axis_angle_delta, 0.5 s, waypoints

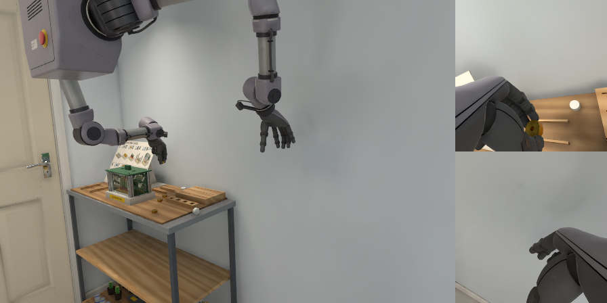R 487 -386 318, 0 0 -100, 100 0 0, 96, tips 15 -12 123, 26 105 124, 5 106 125, -16 106 122, -40 102 103. L 519 320 199, 1 0 -100, -83 -56 0, 19, tips 15 -30 124, 22 -64 125, 5 -64 125, -12 -43 56, -28 -40 50. Base. Camera -370 -938 453, 74 66 -14, 66 -75 -4

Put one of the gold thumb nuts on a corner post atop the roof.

right position: 0.0 0.0 0.0
left position: -7.4 8.6 3.1; rotation: 0.01 0.02 1.00 35.7; gripper: 0.4; thumb: 0.2 -1.7 -0.5; index: -0.1 1.0 -0.3; middle: 0.0 0.9 -0.4; ring: 0.0 0.0 0.0; little: 0.0 0.1 0.1
base: 0.0 0.0 0.0
